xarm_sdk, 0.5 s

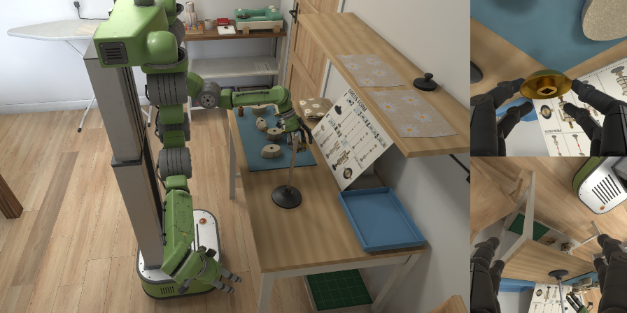R 178 -568 121, 36 37 -86, -64 76 6, 126, tips 18 -74 147, 18 74 147, -18 74 147, -18 -74 147. L 628 -8 101, 41 -42 -81, 71 71 0, 57, tips 19 36 147, 18 -37 147, -18 -30 147, -18 30 146. Base. Camera 154 -1090 1049, 11 74 -67, 99 -14 1
right.set_servo_cartesian([177.8, -567.7, 120.9, 176.0, 30.8, -142.0])
right.set_gripper_position(850)
right.move_thumb(18.4, -73.8, 146.7)
right.move_index(18.4, 73.7, 146.7)
right.move_middle(-18.4, 73.7, 146.7)
right.move_ring(-18.4, -73.7, 146.7)
left.set_servo_cartesian([627.8, -8.4, 101.1, 180.0, 36.0, 134.9])
left.set_gripper_position(382)
left.move_thumb(18.6, 35.6, 146.7)
left.move_index(18.4, -37.1, 146.9)
left.move_middle(-18.4, -30.2, 146.7)
left.move_ring(-18.4, 29.7, 146.4)
base.move(0.0, 0.0, 0.0)

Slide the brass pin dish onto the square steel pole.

right.set_servo_cartesian([177.9, -567.7, 120.8, 176.0, 30.8, -142.0])
right.move_index(18.4, 73.6, 146.7)
right.move_middle(-18.4, 73.6, 146.7)
right.move_ring(-18.4, -73.6, 146.7)
left.set_servo_cartesian([601.6, -52.4, 182.9, 179.1, 35.8, 132.9])
left.set_gripper_position(283)
left.move_thumb(18.5, 33.7, 146.8)
left.move_index(18.4, -32.4, 146.6)
left.move_middle(-18.4, -32.5, 146.5)
left.move_ring(-18.4, 31.9, 146.2)
base.move(-0.1, 0.1, 0.0)
